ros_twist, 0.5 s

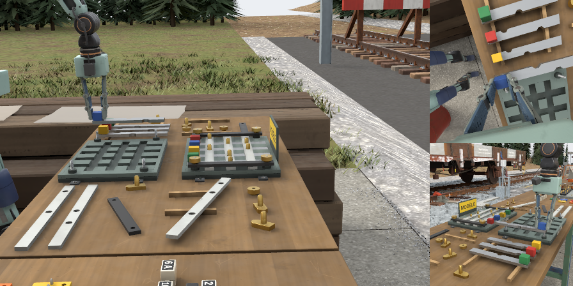R 458 8 106, 2 7 -100, 99 11 3, 29. Base. Camera 1030 -1770 439, -11 97 -24, 99 10 -2

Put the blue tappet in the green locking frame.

twist: {linear: {x: 0.022, y: -0.221, z: 0.000}, angular: {x: 0.09, y: -0.03, z: 0.01}}
gripper: {position: 0.020}
cmd_vel: {linear: {x: 0.000, y: 0.000}, angular: {z: 0.000}}
